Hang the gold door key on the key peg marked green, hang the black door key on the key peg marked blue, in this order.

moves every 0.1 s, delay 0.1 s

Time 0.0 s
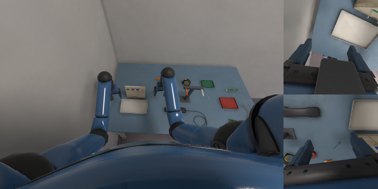C561 R534686349500600500401500487094e544651274 L445686343500600500599500513094e442649265

hold
R497504495499499500500 L505496495502502500500
R493512486497497500500 L512491488504504499500
R488521476495495499500 L522485479507507498500
R484528467493493498500 L530479472510510497500
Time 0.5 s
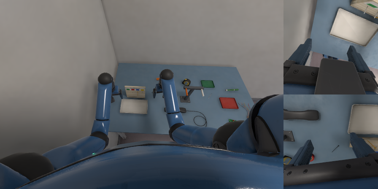C561 R531691344501600496402500483094e544652269 L450682337502600506600498507094e443651258

R482531462490492498500 L534475467511511497500
R482529461489492497500 L534473465512512497500
R485525467489493497500 L533473465511512498500
R489519476491495498500 L531474467510511498500
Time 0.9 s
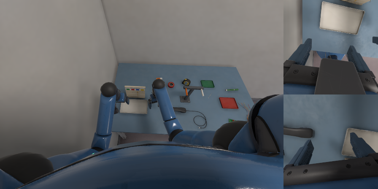C561 R524704329507598481404501471094e543653264 L465671323508597523599495489094e443654243

R494511486494497499500 L526479473508509498500
R498504495 L519485480506507498500
L512491488504504499500
L505496495
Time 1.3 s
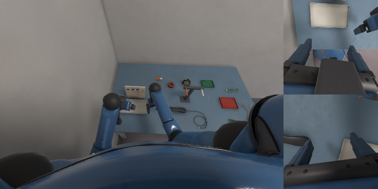C561 R522707325508597476405500469094e542653263 L473664314512594532597495478094e441655234

L501499499
hold
hold
B500499503
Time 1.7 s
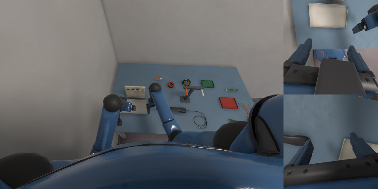C561 R522707325508597476405500469094e542653263 L474663313513594532597494478094e441655234

B499497512
B498494525
B498491536
B497488547
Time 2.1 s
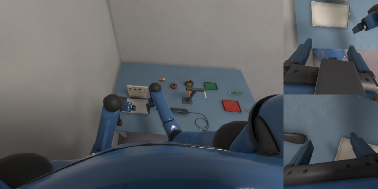C561 R522707325508597476405500469094e543653263 L474663313513594532597494478094e442655234

B496485556
B496483564
B497482570
B496481574
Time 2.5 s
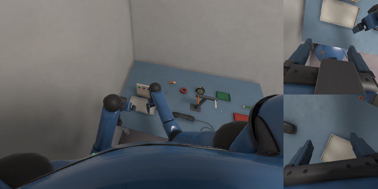C561 R522707325508597476405500469094e542653263 L474663313513594532597494478094e441655235

B496481576
B496481576
B496482573
B496482569
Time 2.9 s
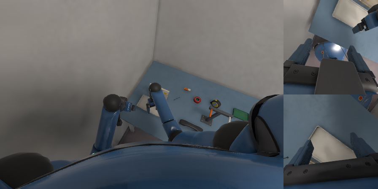C561 R522707325508597476405500469094e542653263 L474663313513594532597494478094e442655234

B496484563
B497486555
B497489545
B498491534
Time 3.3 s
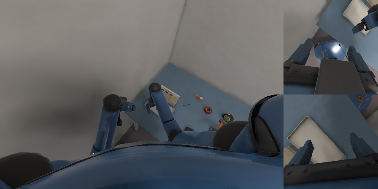C561 R522707325508597476405500469094e542653263 L473663313513594532597494478094e441655235

R499500500 B499494523
B500498511
hold
hold
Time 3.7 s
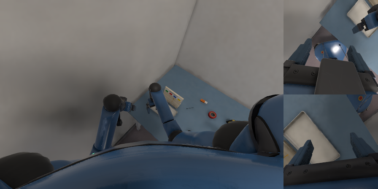C561 R522707325508597476405500469094e542653263 L473663313513594532597494478094e441655234

hold
hold
hold
R508501504501494494460
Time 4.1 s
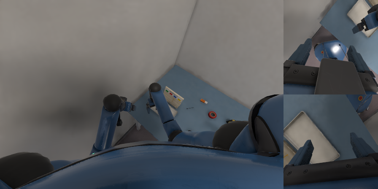C561 R522707325508597476405500469094e543653263 L474663313513594532597494478094e442655234

R516502508502488488460
R522503511502481483460
R526504512501475480500
R526504511500471478500
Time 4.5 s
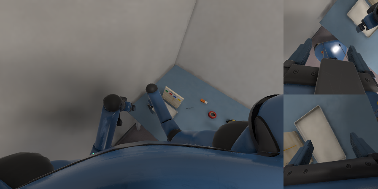C561 R531708329536592484420521445080e541653264 L474663313513594532597494478094e442655234

R525504511500469477460
R523503510498468478460
R521503509497468478473
R519503508496468478500
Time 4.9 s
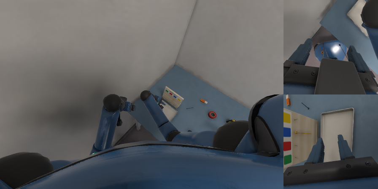C561 R541710333567574506464539415024e540653261 L474663313513594532597494478094e441655234

R518503508495469477500
R517503508495469477500
R515503508495470477500
R515503508494471476500
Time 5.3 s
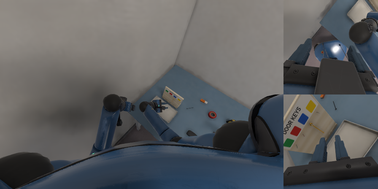C561 R549711337579550535519534408024e544654253 L474663313513594532597494478094e442655234

R515502508494471475500
R514502509494473476500
R513502510494476478500
R511501510496481482500
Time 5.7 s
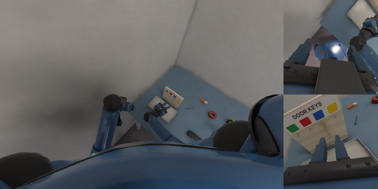C561 R555712342573528563563510423024e548655247 L474663313513594532597494478094e441655234

R509501508497486487500
R505500505499493493500
R502500501500498498500
hold
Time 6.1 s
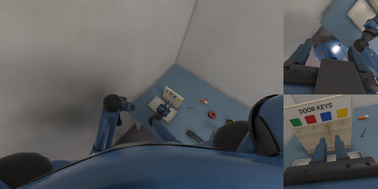C561 R557713344567521571573500431024e549655245 L474663313513594532597494478094e441655234

hold
R505500506500500500490
R510501513
R511501513
R509500509
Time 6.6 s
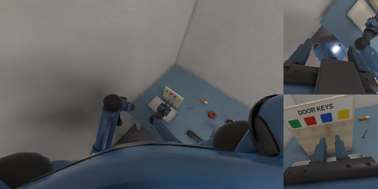C561 R560713347567521571573500431015e548655247 L474663313513594532597494478094e441655234

R506500507
R505499505
hold
hold
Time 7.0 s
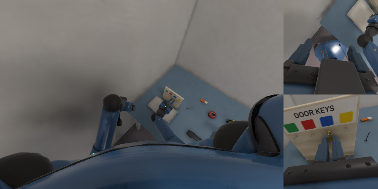C561 R563713350567521571573500431014e548655247 L474663313513594532597494478094e441655234

R500500500
R500500500500500500486
hold
R500500500
hold
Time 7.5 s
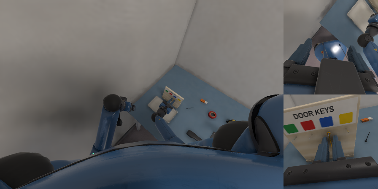C561 R563713350567521571573500431003e548655248 L474663313513594532597494478094e441655234

hold
hold
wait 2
R497499498
R494498495
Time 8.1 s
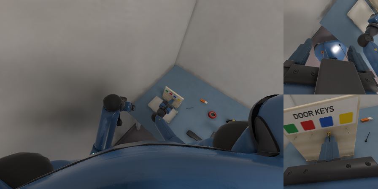C561 R562713350567521571573500431001e548655247 L474663313513594532597494478094e441655234

R492497493
R490498493
R482498500501500500500
R474498508
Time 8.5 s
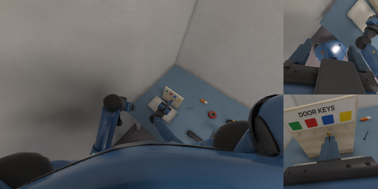C561 R558712347567521571573500431001e548655246 L474663313513594532597494478094e441655234

R470499516
R472500523
R479500525
R488500522499500501500
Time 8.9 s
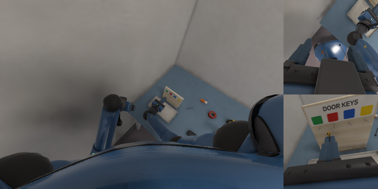C561 R546712356567520571573500431001e540653259 L474663313513594532597494478094e442655234

R496500513
R500499504
hold
hold
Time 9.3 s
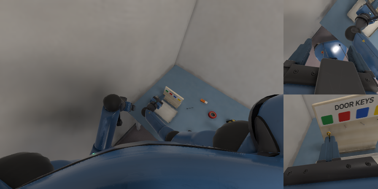C561 R544712360567521571573500431001e538653262 L474663313513594532597494478094e441655234

R502501502
R505502505
R505502506
R504501504
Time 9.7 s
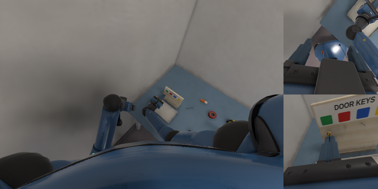C561 R546712361567521571573500431001e539653263 L474663313513594532597494478094e442655234

R503500503
R503500503
R504501504
R505501505
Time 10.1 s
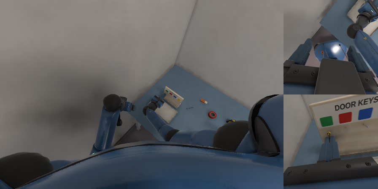C561 R548713363567521571573500431001e538652265 L474663313513594532597494478094e441655234

hold
hold
hold
hold
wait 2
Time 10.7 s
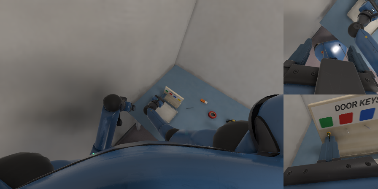C561 R548713364567521571573500431001e538652265 L474663313513594532597494478094e442655234

hold
hold
R499500500500500500514
hold
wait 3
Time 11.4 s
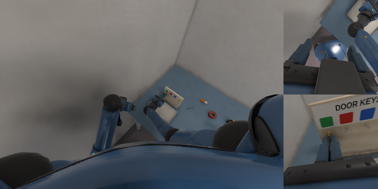C561 R548713364567521571573500431015e538652266 L474663313513594532597494478094e441655234

hold
R498500497501501501519
R495500492502502503500
R494500486505506508500
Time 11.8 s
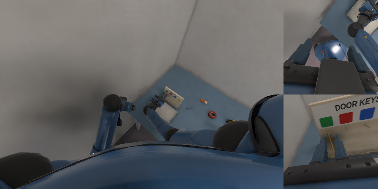C561 R547713363568521571572502431034e538652265 L474663313513594532597494478094e441655234

R496501480510512516500
R500502475515518523500
R504502471517521527500
R506503470517522528500
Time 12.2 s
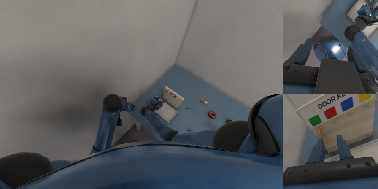C561 R546713354574529560552532421034e539653260 L474663313513594532597494478094e442655234

R508504470517522529500
R509504471517522529500
R511503471517522530500
R512503473516523530500
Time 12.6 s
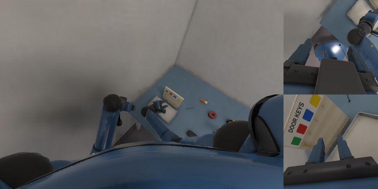C561 R550715341575549545503566425034e546655250 L474663313513594532597494478094e441655234

R513503475515523530500
R514503477514523529500
R515503478513523529500
R517503480512524530500
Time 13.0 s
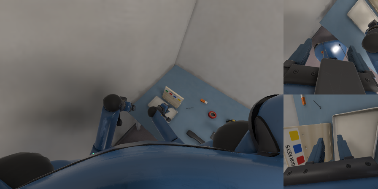C561 R555717330561571535448569450034e552654237 L474663313513594532597494478094e441655234

R518503482510525530500
R520503485509525530500
R521503488508526529500
R523503491505527529500
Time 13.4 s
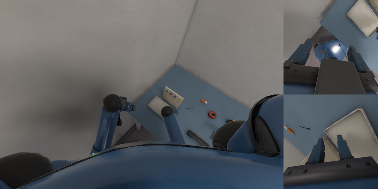C561 R564718322535589529409540488034e548652226 L474663313513594532597494478094e441655234

R525503494503527529500
R527503498501529528500
R529504503498530526500
R532504508494531525500
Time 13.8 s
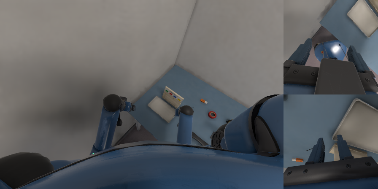C561 R575719320506597524405498530034e542654235 L474663313513594532597494478094e442655235

R534504513491532523500
R536504519489533519500
R537504524486534516500
R536505528483533511500
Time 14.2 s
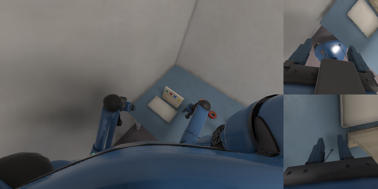C561 R588721325484598515430478568034e551654252 L474663313513594532597494478094e441655234

R533507531482532506500
R526509528484528502500
R516510519488521499500
R507508509492513498500
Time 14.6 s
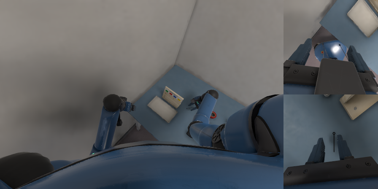C561 R602725338476597500473493596034e570647276 L473663313513594532597494478094e441655234

R502503502
R500500499500501499500
hold
hold
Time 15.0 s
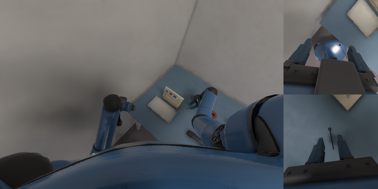C561 R605727340478597496484500599034e573644281 L474663313513594532597494478094e441655234

R500509500500500500480
R500518500
R500517501
R500511500
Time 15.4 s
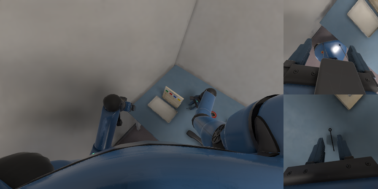C561 R604732340478597496484500599020e574642284 L474663313513594532597494478094e441655234

R499508500
R500506500
R500503500
hold
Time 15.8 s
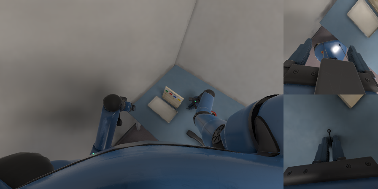C561 R604735340478597496484500599014e575642285 L474663313513594532597494478094e441655234

hold
R500501499500500500486
hold
hold
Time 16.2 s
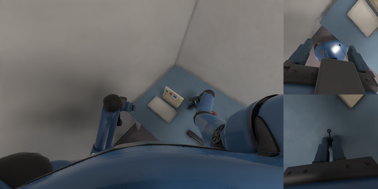C561 R604735340478597496484500599014e575642285 L474663313513594532597494478094e442655234

hold
hold
hold
R500500500
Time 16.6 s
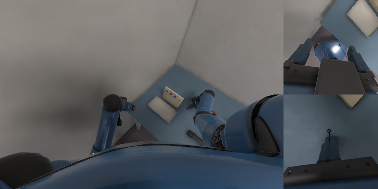C561 R604735340478597496484500599001e575642285 L474663313513594532597494478094e442655234

R500494500
R500487500
R500483500
R500485500
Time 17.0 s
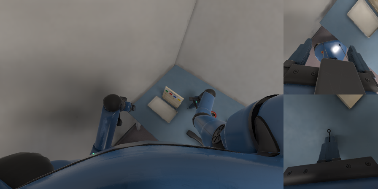C561 R604730340478597497484500599001e574643282 L474663313513594532597494478094e441655234

R499491499
hold
hold
hold
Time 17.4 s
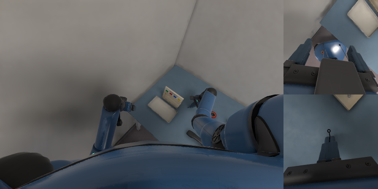C561 R604728340478597496484500599001e573644282 L474663313513594532597494478094e442655234

hold
hold
R500500501
hold
hold
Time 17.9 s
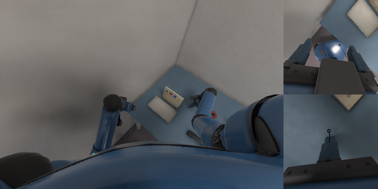C561 R604728341478597496484500599001e573644282 L474663313513594532597494478094e441655234

hold
R502495494502492498500
R504491487503482496500
R503491479504474493500
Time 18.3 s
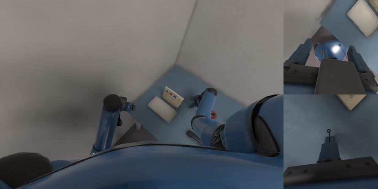C561 R605726338481598496471498596001e571646278 L474663313513594532597494478094e441655234

R502493474504468490500
R499496473503465487500
R496496476502463485500
R492496479500463484500
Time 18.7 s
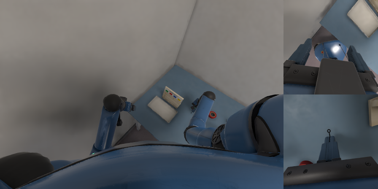C561 R605724327502600496428504569001e559652264 L474663313513594532597494478094e441655235

R489497483498464483500
R486497487496465482500
R484496490495466481500
R482495492494466480500
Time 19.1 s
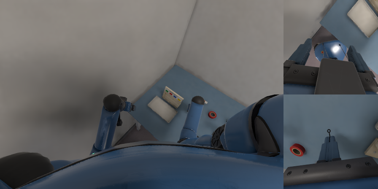C561 R600722322526597499407525528001e551654253 L474663313513594532597494478094e442655234

R480495495493467480500
R478494499491468479500
R477494501489469478500
R476494503488470478500
